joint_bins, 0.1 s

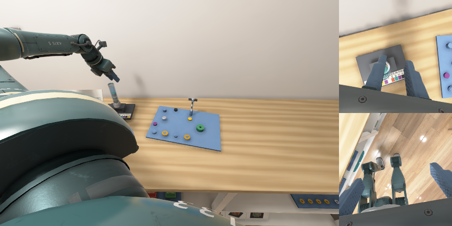R joints 135 46 -106 109 -55 97 -119, 371 -188 396, 0 0 -100, 0 -100 0, 110. L joints 43 112 -64 82 -63 47 -17, 328 707 217, 45 13 -88, 28 -96 1, 30. Torso joints 400. Base. Head 46 42. Camera 87 60 555, 52 54 -67, 72 -69 0

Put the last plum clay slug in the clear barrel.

128 128 128 128 128 128 128 255 122 126 133 139 116 122 146 84 128 128 128 128 128 128
